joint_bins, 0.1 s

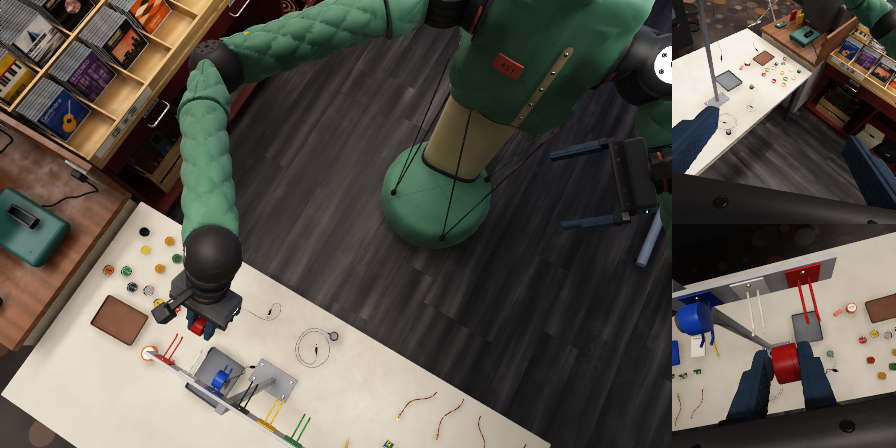R joints 85 47 -62 89 -118 89 40, 964 -364 1448, 56 -5 -83, -8 -100 0, 24. L joints 68 39 -19 141 -88 89 29, 499 100 1573, 38 -75 -53, -89 -46 1, 110. Torso joints 889. Camera 889 -132 2290, -23 -11 -97, -43 90 0

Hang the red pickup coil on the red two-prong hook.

128 129 128 126 129 127 125 38 128 128 128 128 128 128 128 255 128
